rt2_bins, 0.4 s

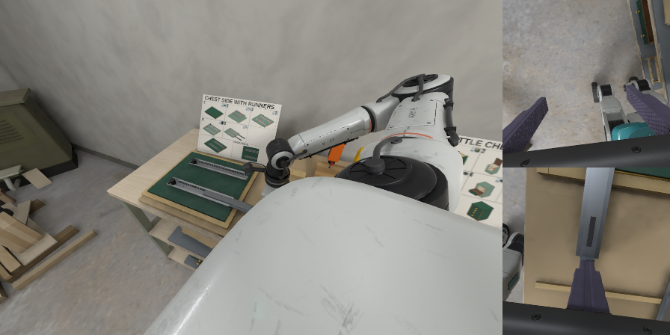R 233 -393 851, 0 0 -100, 17 -99 0, 0. L 330 239 1146, 0 0 -100, 0 -100 0, 128. Base. Head -58 41. Camera 114 -71 1358, 40 -64 -66, -85 -53 0

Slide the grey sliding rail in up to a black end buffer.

0 177 136 128 128 128 128 255 128 128 128 128 128 128 0 128 128 128 128 128
